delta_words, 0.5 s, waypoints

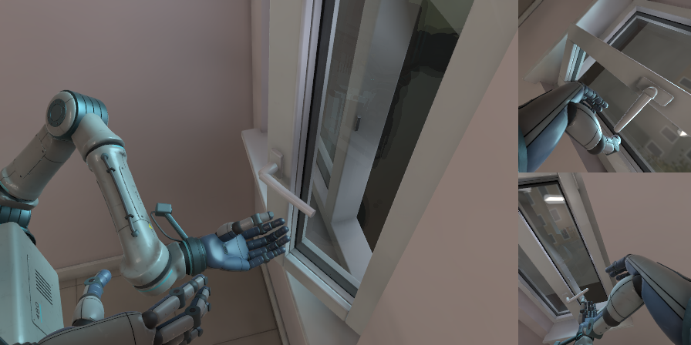R -120 489 217, 16 53 83, 99 -10 -13, 93, tips 15 -10 122, 21 103 119, 4 105 123, -13 105 119, -28 101 98. L 21 716 431, 88 -41 24, -34 -89 -29, 57, tips 15 -11 122, 21 -82 123, 4 -84 123, -12 -85 120, -28 -86 105. Camera 1972, 0 80 60, 100 0 0

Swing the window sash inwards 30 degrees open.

R up 1 L left 6 down 5 near 2 tipleft 1 open 1t500500500i500498500m500500500r500500500l500500500
